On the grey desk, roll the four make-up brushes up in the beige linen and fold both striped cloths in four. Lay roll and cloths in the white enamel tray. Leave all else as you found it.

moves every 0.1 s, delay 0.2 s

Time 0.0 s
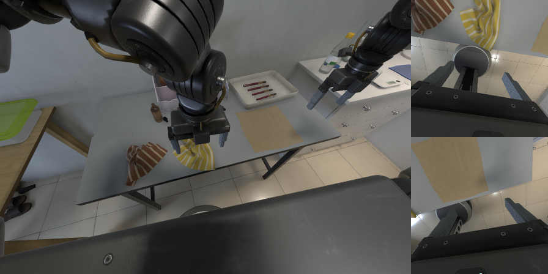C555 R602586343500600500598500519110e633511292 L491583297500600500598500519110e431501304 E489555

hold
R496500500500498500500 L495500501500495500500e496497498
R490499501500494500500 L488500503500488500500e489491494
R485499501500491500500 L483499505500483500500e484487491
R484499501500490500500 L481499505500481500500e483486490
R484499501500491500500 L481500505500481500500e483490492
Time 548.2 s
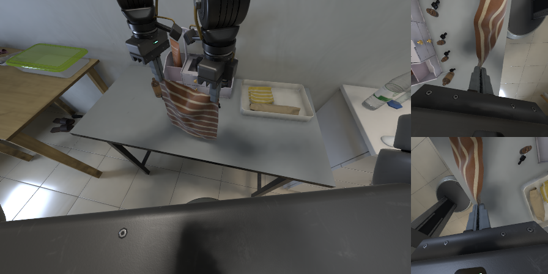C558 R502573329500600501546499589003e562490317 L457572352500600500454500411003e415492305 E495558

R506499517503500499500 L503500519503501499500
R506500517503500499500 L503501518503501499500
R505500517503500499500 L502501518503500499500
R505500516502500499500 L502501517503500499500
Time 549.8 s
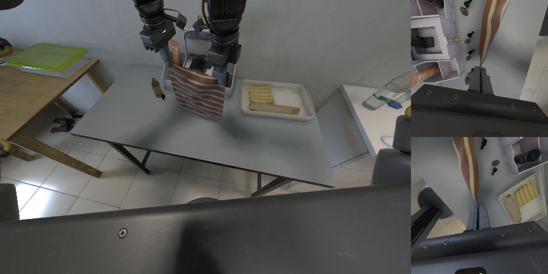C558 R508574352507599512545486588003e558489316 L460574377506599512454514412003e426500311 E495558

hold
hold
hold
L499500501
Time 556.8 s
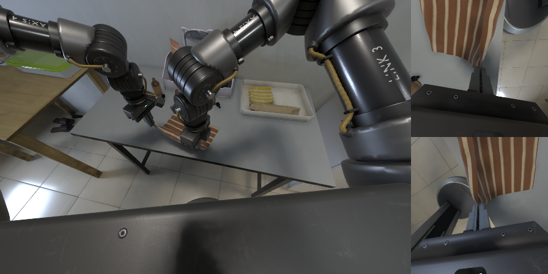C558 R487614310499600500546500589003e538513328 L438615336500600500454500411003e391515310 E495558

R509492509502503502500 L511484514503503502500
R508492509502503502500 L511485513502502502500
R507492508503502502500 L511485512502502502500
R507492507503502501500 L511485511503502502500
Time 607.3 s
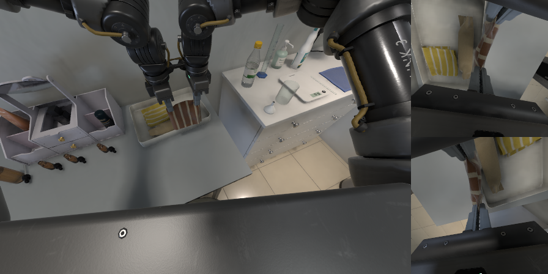C558 R486596348494600498467500594004e545511328 L462596339505600501534500406003e408501309 E495558

B500501526
R503499500
R503500501 L503500500
hold
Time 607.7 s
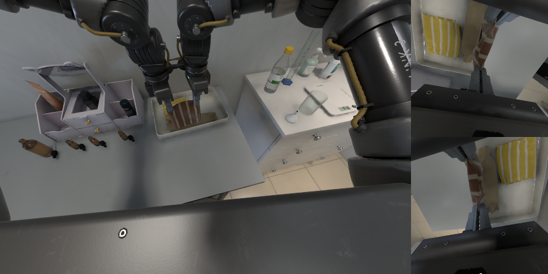C558 R486596348495600498467500594004e546511328 L462596339506600502534500406003e408502310 E495558

hold
hold
B500500500
hold
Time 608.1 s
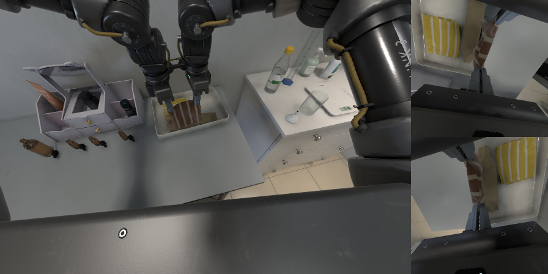C558 R486596348495600498467500594004e546511328 L462596339505600501534500406003e408502309 E495558

hold
hold
hold
hold
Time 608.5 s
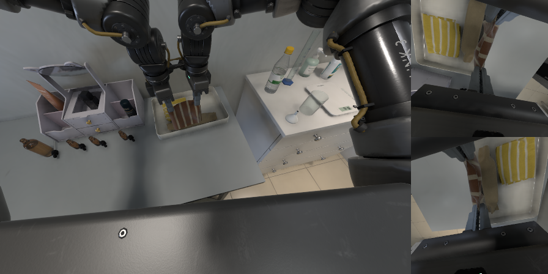C558 R486596348495600498467500594004e546511328 L462596339505600501534500406003e408502309 E495558

hold
hold
hold
hold
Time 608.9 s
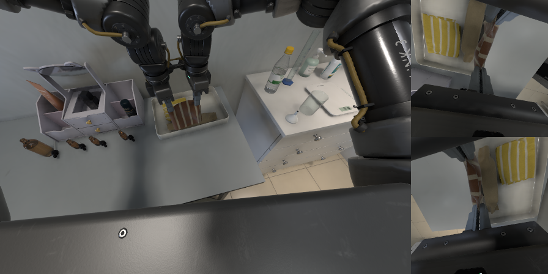C558 R486596348495600498467500594004e546511328 L462596339505600501534500406003e408502310 E495558

hold
hold
hold
hold
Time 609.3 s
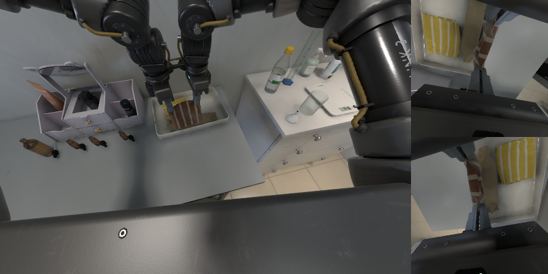C558 R486596348495600498467500594004e546511328 L462596339505600501534500406003e408502310 E495558

hold
hold
R514500505501500500500 L514500506501500500500
R527500511502501501500 L527500512502501501500
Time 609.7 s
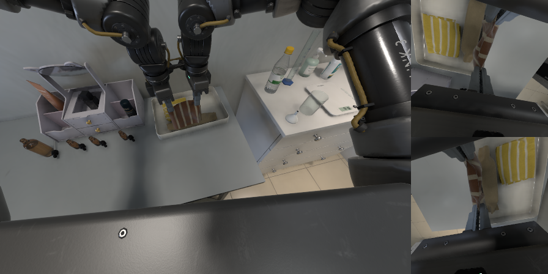C558 R486596348495600498467500594004e546511328 L462596339505600501534500406003e408502310 E495558

R534501515502501501500 L534501515502501501500
R533502514502501501500 L533502515503501501500
R528502512503501500500 L527503514503501501500
R523502510503502500500 L523503512503501501500
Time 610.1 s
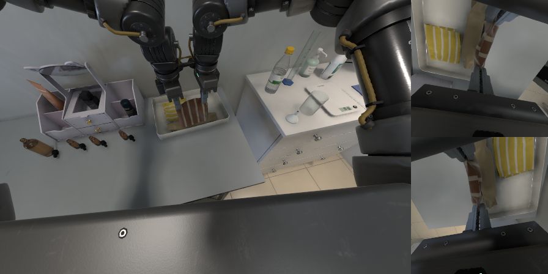C558 R494596351494600500467498595004e554511329 L470596343504600503533501406003e417502312 E495558

R520503510503502500500 L520502511503501500500
R519504510 L518503511503501500500e520502501
R516505510502500501500 L515504510
R513505509502500501500 L513506509502500501500
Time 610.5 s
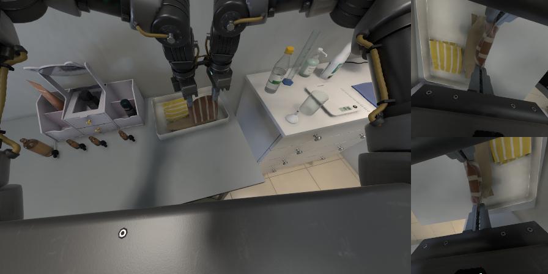C558 R504597356494600504470494595004e564511330 L481597348503600507531505405003e428505314 E495558

R511507507 L511507507502500501500
R509508506502500500500 L509509507502500501500
R507510506502500500500e505503501 L507510506502500500500
R505510506502500500500 L505510505502500500500
